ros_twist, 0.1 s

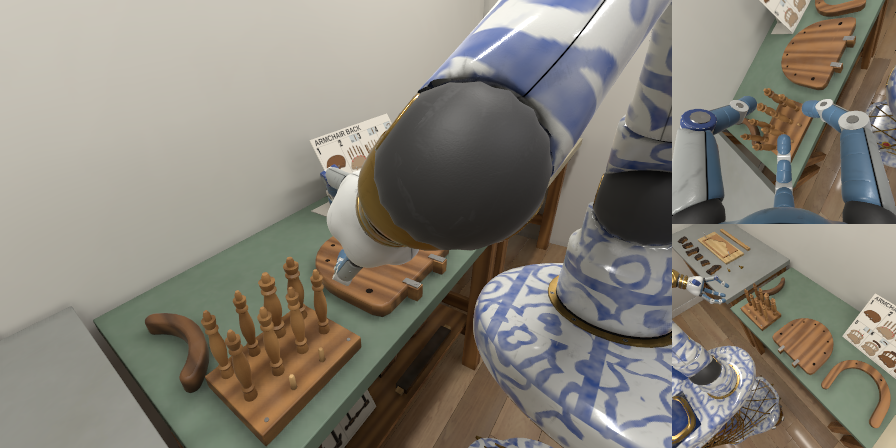R 310 262 338, 66 -50 -57, -66 -1 -75, 55, tips 0 -43 147, 28 16 147, -28 16 147. Base. Camera 85 533 537, 61 -64 -47, -75 -65 -9

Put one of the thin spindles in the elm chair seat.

twist: {linear: {x: 0.043, y: 0.002, z: -0.022}, angular: {x: 0.58, y: -0.19, z: -0.36}}
gripper: {position: 0.043}
thumb: {thumb_x: 0.000, thumb_y: 0.037, thumb_z: 0.000}
index: {index_x: -0.020, index_y: -0.014, index_z: 0.001}
middle: {middle_x: 0.020, middle_y: -0.015, middle_z: 0.001}
cmd_vel: {linear: {x: 0.000, y: 0.000}, angular: {z: 0.00}}
